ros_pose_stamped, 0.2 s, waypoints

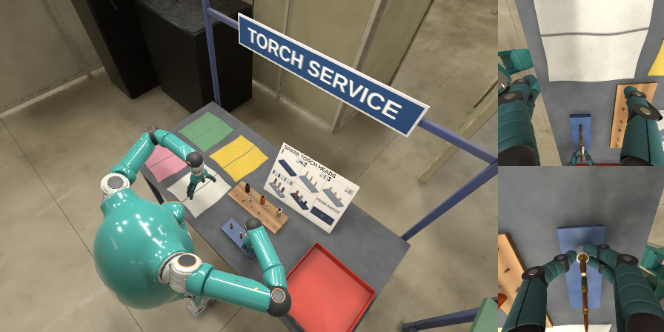R 329 -271 902, 0 2 -100, -100 1 0, 11, tips 0 -14 145, 12 12 145, -12 15 146. L 341 94 988, -1 -1 -100, 100 -10 -1, 126, tips 0 75 145, 12 -74 147, -12 -74 147. Base. Camera 6 -566 2166, 41 41 -82, 70 -71 0
right_pose: {position: {x: 0.3285, y: -0.2705, z: 0.9018}, orientation: {x: -0.702, y: 0.712, z: 0.008, w: 0.006}}
right_gripper: {position: 0.0107}
right_thumb: {thumb_x: 0.0000, thumb_y: -0.0144, thumb_z: 0.1446}
right_index: {index_x: 0.0115, index_y: 0.0115, index_z: 0.1451}
right_middle: {middle_x: -0.0115, middle_y: 0.0153, middle_z: 0.1464}
left_pose: {position: {x: 0.3410, y: 0.0944, z: 0.9880}, orientation: {x: -0.741, y: -0.672, z: 0.008, w: 0.002}}
left_gripper: {position: 0.1261}
left_thumb: {thumb_x: 0.0000, thumb_y: 0.0751, thumb_z: 0.1455}
left_index: {index_x: 0.0115, index_y: -0.0740, index_z: 0.1466}
left_middle: {middle_x: -0.0115, middle_y: -0.0740, middle_z: 0.1466}
base: {forward: 0.0000, left: 0.0000, turn_left: 0.000}

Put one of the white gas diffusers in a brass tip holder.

right_pose: {position: {x: 0.3286, y: -0.2703, z: 0.8928}, orientation: {x: -0.702, y: 0.712, z: 0.008, w: 0.006}}
right_gripper: {position: 0.0000}
right_thumb: {thumb_x: 0.0000, thumb_y: -0.0088, thumb_z: 0.1426}
right_index: {index_x: 0.0115, index_y: 0.0098, index_z: 0.1444}
right_middle: {middle_x: -0.0115, middle_y: 0.0075, middle_z: 0.1435}
left_pose: {position: {x: 0.3410, y: 0.0946, z: 0.9877}, orientation: {x: -0.743, y: -0.669, z: 0.007, w: 0.002}}
base: {forward: -0.0001, left: 0.0000, turn_left: 0.000}
